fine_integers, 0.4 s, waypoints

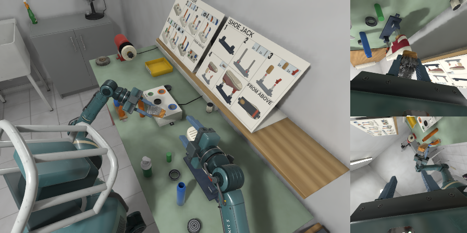R 415 60 1239, 0 99 -16, -39 -15 -91, 65. L 396 343 1074, 69 -55 -48, 72 49 49, 36. Base. Camera 188 -309 1749, 31 62 -72, 90 -44 0
41479,5968,123855,-17058,3417,2925,6497,39588,34341,107385,12199,16685,-477,3599,0,0,0

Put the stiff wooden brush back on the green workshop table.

41471,5980,123821,-17059,3423,2922,6497,36912,41572,100820,10132,21488,-461,0,-1,-6,-4
